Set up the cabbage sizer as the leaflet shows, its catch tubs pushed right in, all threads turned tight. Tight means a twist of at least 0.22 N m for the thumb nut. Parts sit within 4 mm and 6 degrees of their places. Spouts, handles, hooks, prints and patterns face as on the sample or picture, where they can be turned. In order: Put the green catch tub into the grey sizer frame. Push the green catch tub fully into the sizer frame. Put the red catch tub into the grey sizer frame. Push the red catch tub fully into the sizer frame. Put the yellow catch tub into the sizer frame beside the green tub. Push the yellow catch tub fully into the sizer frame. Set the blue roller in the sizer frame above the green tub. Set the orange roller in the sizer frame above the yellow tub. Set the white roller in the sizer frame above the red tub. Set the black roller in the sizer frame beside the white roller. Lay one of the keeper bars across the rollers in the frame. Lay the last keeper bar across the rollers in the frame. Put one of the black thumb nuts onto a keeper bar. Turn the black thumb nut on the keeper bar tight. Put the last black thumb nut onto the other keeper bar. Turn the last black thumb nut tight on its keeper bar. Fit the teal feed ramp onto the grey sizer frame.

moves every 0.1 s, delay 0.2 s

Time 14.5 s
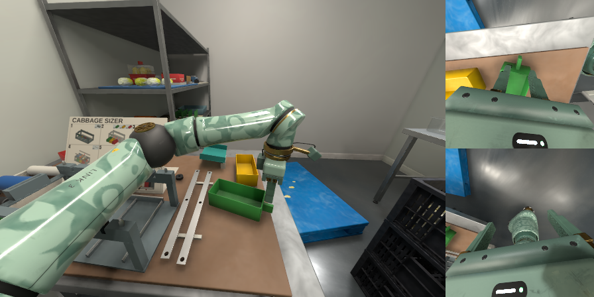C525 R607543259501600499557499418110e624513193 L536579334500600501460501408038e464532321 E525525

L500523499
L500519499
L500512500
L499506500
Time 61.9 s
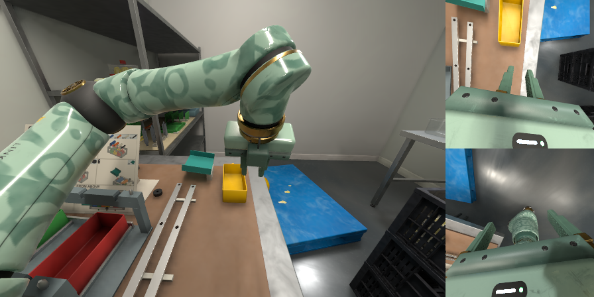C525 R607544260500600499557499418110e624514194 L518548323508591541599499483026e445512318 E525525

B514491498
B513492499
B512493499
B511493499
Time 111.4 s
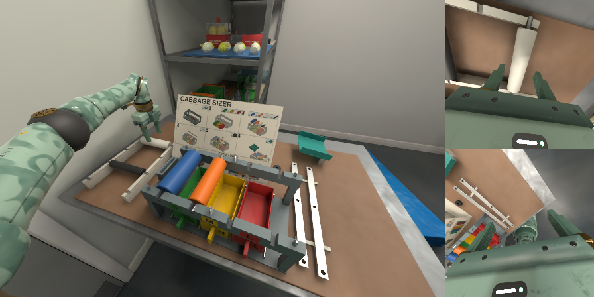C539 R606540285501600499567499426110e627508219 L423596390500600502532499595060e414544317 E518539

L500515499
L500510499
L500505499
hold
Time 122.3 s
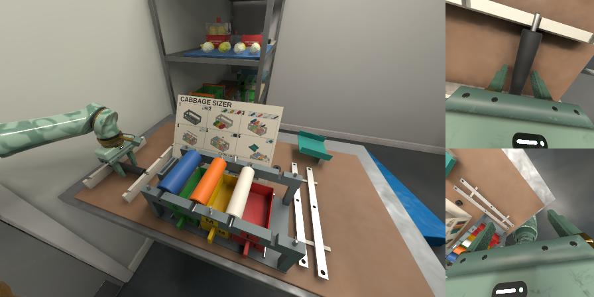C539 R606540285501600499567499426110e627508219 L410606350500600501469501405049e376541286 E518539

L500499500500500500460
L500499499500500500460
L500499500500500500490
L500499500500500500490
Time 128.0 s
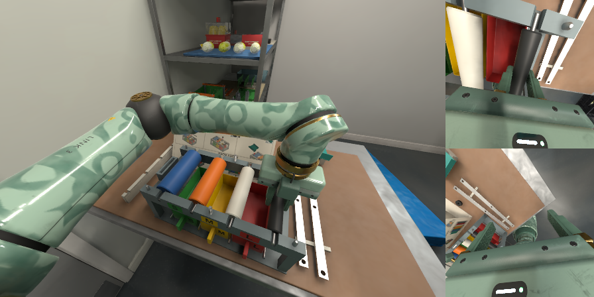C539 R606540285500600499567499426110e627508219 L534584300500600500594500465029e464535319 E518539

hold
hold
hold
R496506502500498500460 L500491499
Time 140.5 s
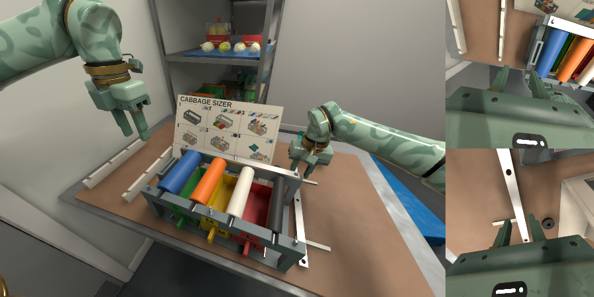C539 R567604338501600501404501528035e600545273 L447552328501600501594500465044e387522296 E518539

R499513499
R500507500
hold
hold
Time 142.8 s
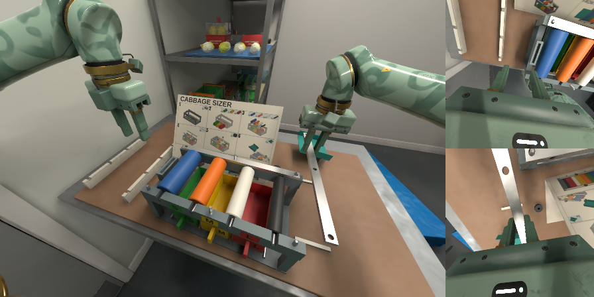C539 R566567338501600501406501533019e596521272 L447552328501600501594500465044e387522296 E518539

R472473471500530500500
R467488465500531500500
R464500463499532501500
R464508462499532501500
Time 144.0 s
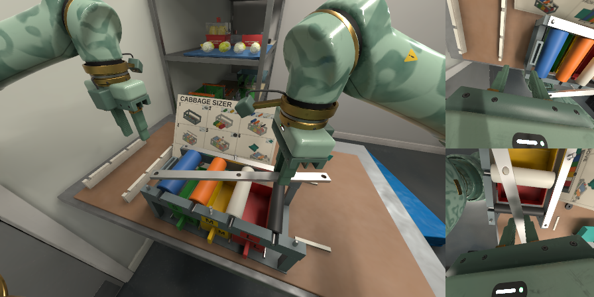C539 R526560296502600501514499599019e590529277 L447552328501600501594500465044e387522296 E518539

R477514477500508501500
R487515486500502501500
R495513494
R498509498
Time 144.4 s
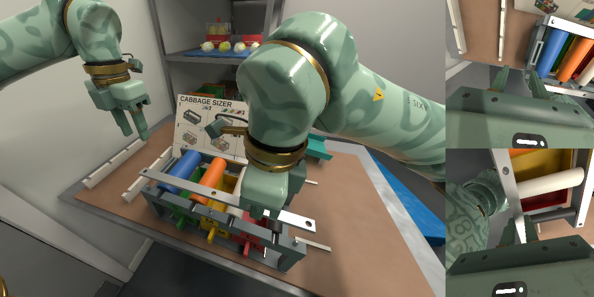C539 R514566284502600501535499594019e582536281 L447552328501600501594500465044e387522296 E518539

R499505499
R500503499
hold
hold
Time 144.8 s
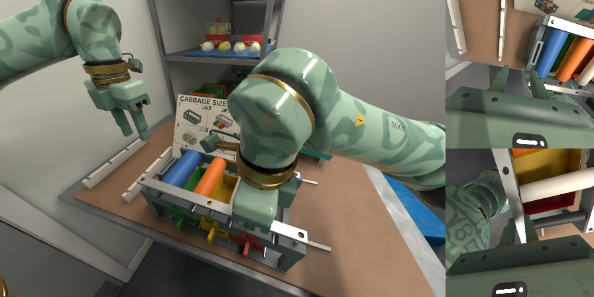C539 R513570283502600500535499594019e581539281 L447552328501600501594500465044e387522296 E518539

hold
R500501500500501501500
R501504500500501502500
R501506499
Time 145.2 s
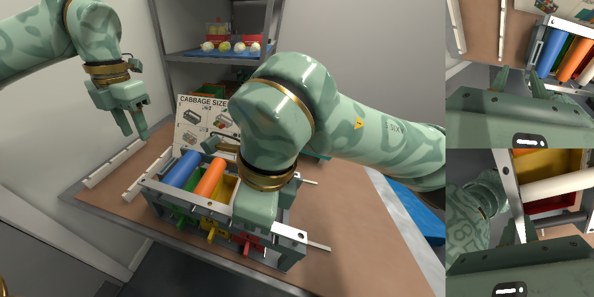C539 R514570283501600500535500594019e582539281 L447552328501600501594500465044e387522296 E518539

R500505499
R500504500
R500503500
R500502499
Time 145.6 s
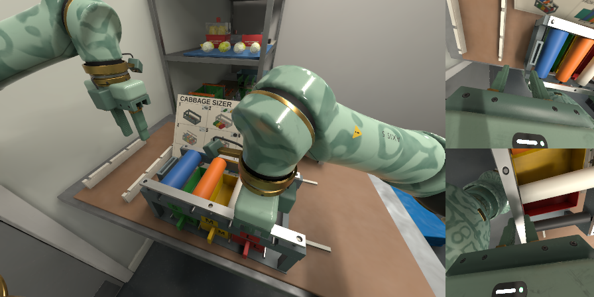C539 R514573283500600500536500593019e582542281 L447552328501600501594500465044e387522296 E518539

R500500499
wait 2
R500503499
R500507499
R500509500
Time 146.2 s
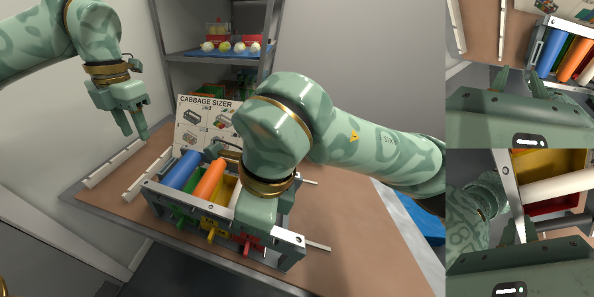C539 R514574283500600500536500593019e583543281 L447552328501600501594500465044e387522296 E518539

R500509500
R500507500
R500504500500500500512
hold
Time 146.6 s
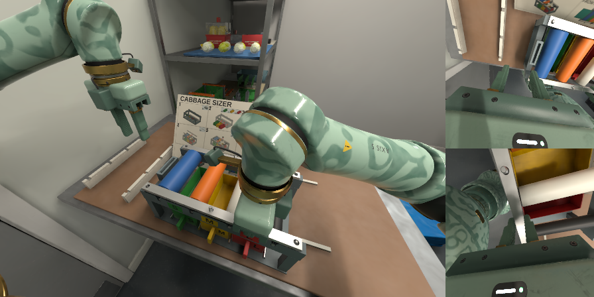C539 R514578283500600500535500594019e583545281 L447552328501600501594500465044e387522296 E518539

hold
R500500499
hold
hold
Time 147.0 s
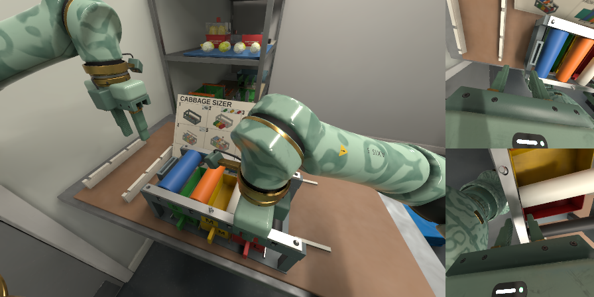C539 R514579283500600500535500594031e583546281 L447552328501600501594500465044e387522296 E518539

hold
R500490500
R501481500
R503474505
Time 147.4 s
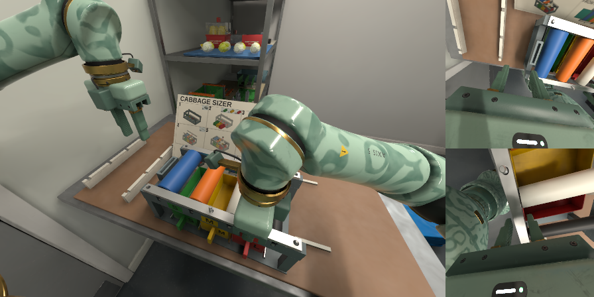C539 R514576283500600500535500593031e583545281 L447552328501600501594500465044e387522296 E518539

R508471513
R517475526
R524482537
R527485543
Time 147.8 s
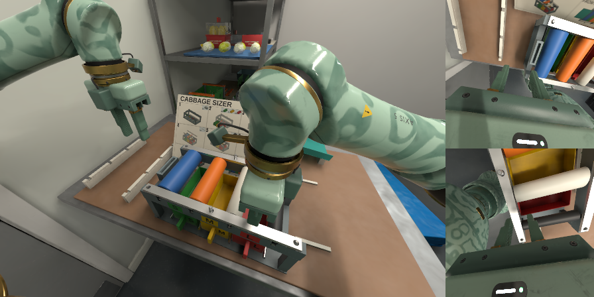C539 R518566290500600500535500594031e586535280 L447552328501600501594500465044e387522296 E518539

R528484545501500500500
R528484545501499501500
R527485545502499502521
R527485546503497505500
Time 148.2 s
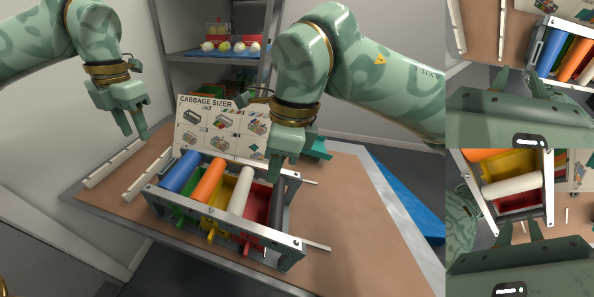C539 R531559311499600499535501594031e591527276 L447552328501600501594500465044e387522296 E518539

R526485546504495508500
R526485546505494510500
R525485546505494511500
R525489546505494511500
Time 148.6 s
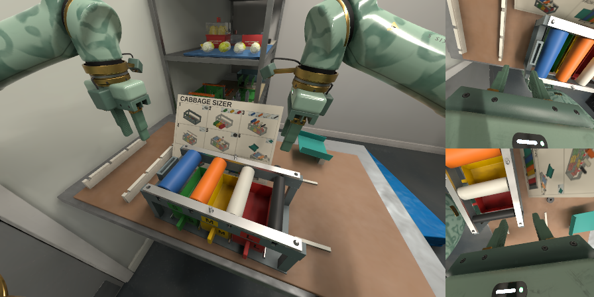C539 R541553329489599503529501596052e591523275 L447552328501600501594500465044e387522296 E518539

R525497546504494511500
R521514541504494511500
R516531533504494510500
R510545521503496507500
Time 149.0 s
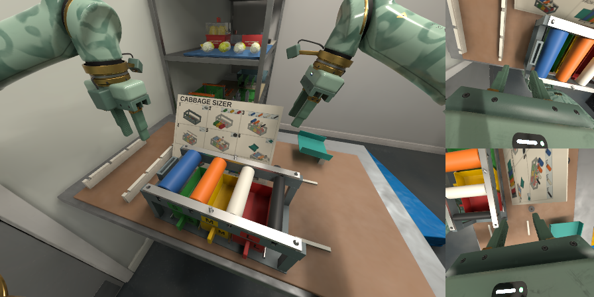C539 R551553348471596505520501598052e585523278 L447552328501600501594500465044e387522296 E518539

R505552510502498505500
R501555503501499502500
R500555501e507539499
R499553500e504536498
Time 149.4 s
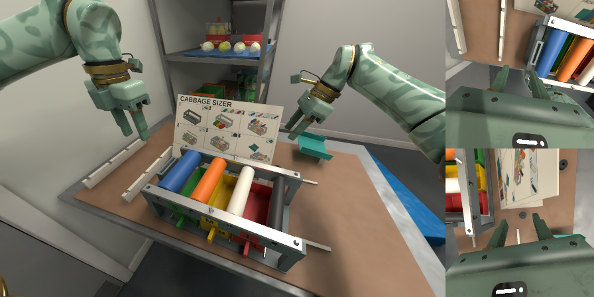C539 R554574353463593506515500599052e586536280 L447551328501600501594500465044e386522296 E518539

R499549500
R500539499
R500527499
R500516500
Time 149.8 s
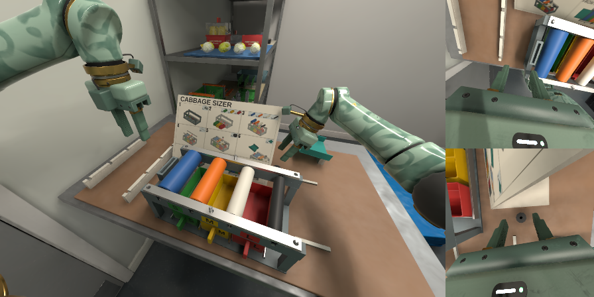C539 R554595354463593506515500599052e587550279 L447552328501600501594500465044e387522296 E518539

R500509500
hold
hold
hold
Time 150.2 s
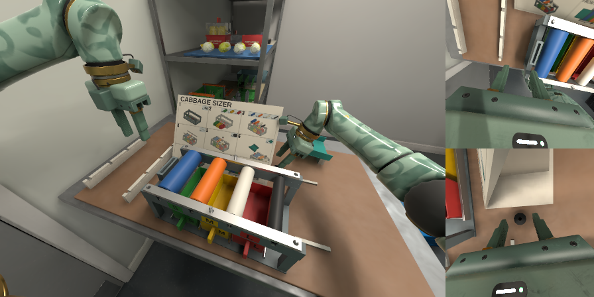C539 R554600354463593506515499599052e586553279 L447552328501600501594500465044e387522296 E518539

R500508499
R501517498
R501522498
R501522499
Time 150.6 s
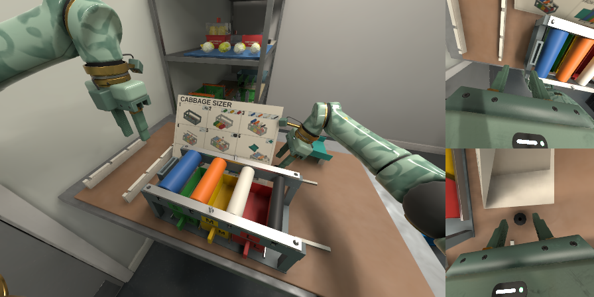C539 R554604354463593506515499599052e586555278 L447552329501600501594500465044e387522296 E518539

R500516499
R500508499
R500503499
R500501500
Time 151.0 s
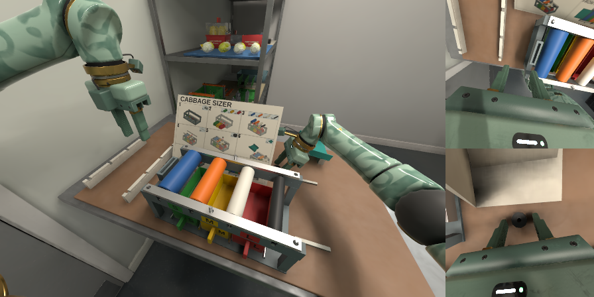C539 R554611353463593506515499599052e586558278 L447552328501600501594500465044e387522296 E518539

hold
R500499500500500500460
R500499499500500500460
R500499499500500500460
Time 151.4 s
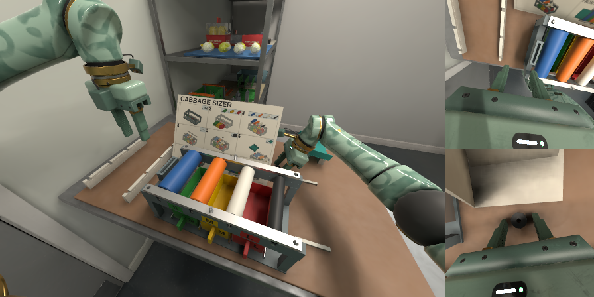C539 R554611353463593506515499599049e585558278 L447552328501600501594500465044e387522296 E518539

R500500499500500500490
R500499500500500500490
R500499500500500500490
hold
R500500499
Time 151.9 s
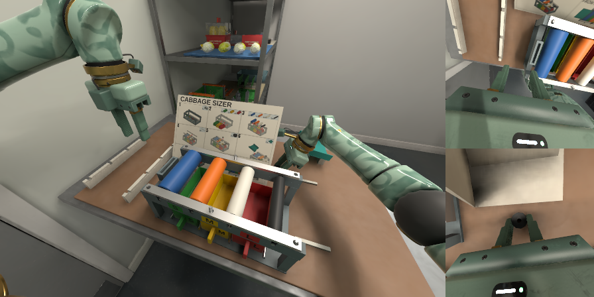C539 R554611353463593506515500599029e585558278 L447552328501600501594500465044e387522296 E518539

hold
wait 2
R500490499
R500480499
R499470497
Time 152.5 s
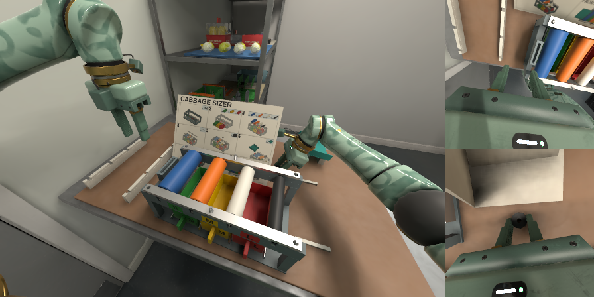C539 R554608353463593506515499599029e586558278 L447552328501600501594500465044e387522296 E518539

R498463494
R496454490
R495448488
R495446487
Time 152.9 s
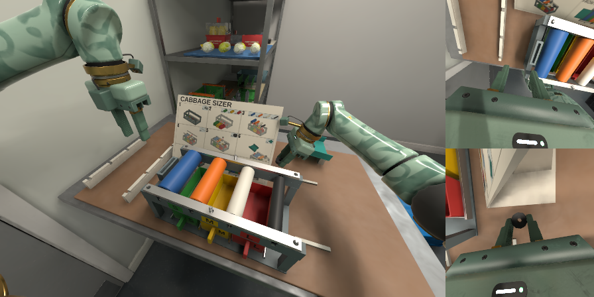C539 R553594351464593507516499599029e591551277 L447552328501600501594500465044e387522296 E518539

R494445486
R491447483
R487449480499499500500
R479456475499497500500e502482498
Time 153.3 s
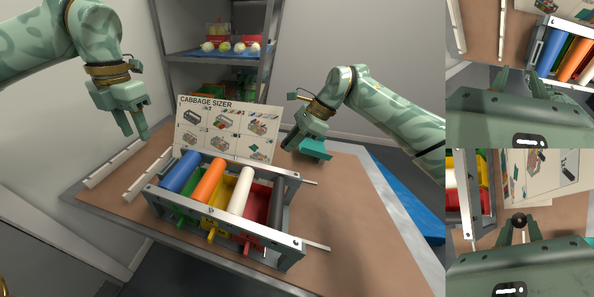C539 R551571345464593507516499599029e595539276 L447552328501600501594500465044e387522296 E518539

R472464470500493500500e500487500
R467476467500482500500
R464484464499470500500
R462493463499464500500
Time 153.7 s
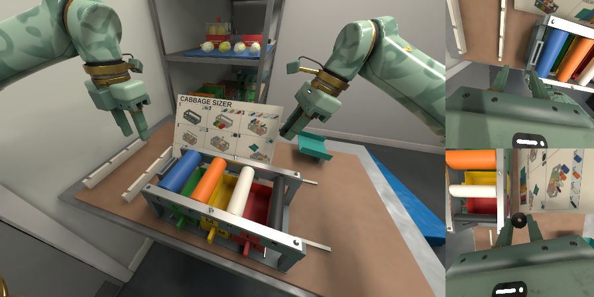C539 R540556333464593502503499600029e595532275 L447552328501600501594500465044e387522296 E518539

R462498464500464501500
R461500463500467501500
R461500463499473500500
R460500463499484500500
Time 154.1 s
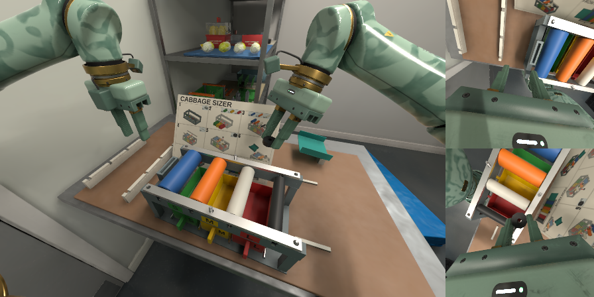C539 R524554317468593483453500588029e589529278 L447552328501600501594500465044e387522296 E518539

R458500464500494500500
R458503464e480516509
R459507465
R464515469
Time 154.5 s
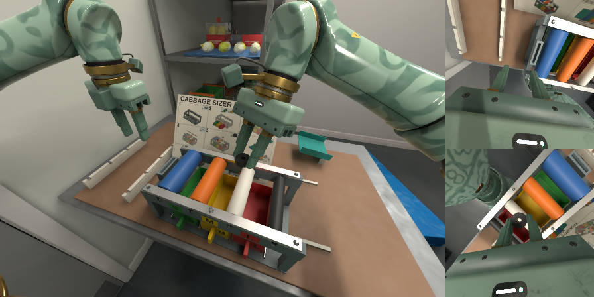C539 R506554302471593479441500581029e580531281 L447552328501600501594500465044e387522296 E518539

R472522476
R484526486
R494525495
R500519499
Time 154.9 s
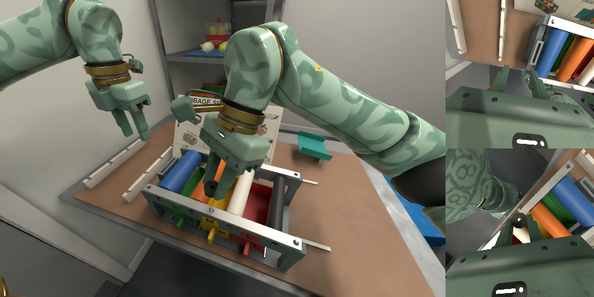C539 R494563292471593479441500581029e574541284 L447552329501600501594500465044e387522296 E518539

R501512500
R500506500
R500503500
hold
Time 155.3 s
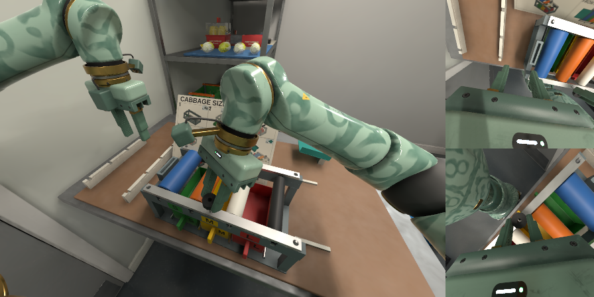C539 R494569291470593478441500581029e575545283 L447552329501600501594500465044e387522296 E518539

hold
hold
R500502499500500499500
R501506498501500499500
R500507499501500499500
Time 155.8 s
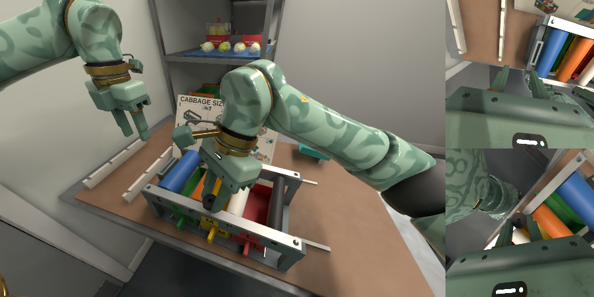C539 R494570291471593478441500581029e575545283 L447552329501600501594500465044e387522296 E518539

R500505499
R500503499
hold
hold
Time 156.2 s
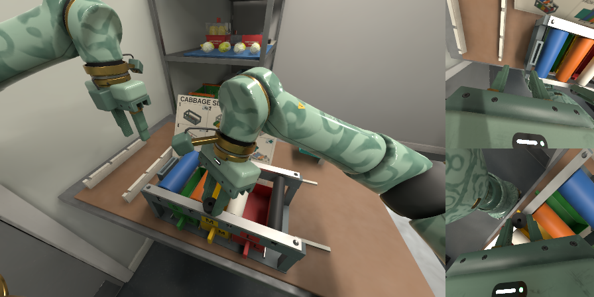C539 R494572291472594479441500581029e575546283 L447552329501600501594500465044e387522296 E518539

R500499500
R500500500
R500503499
R500506499500500500511
R500504499
hold
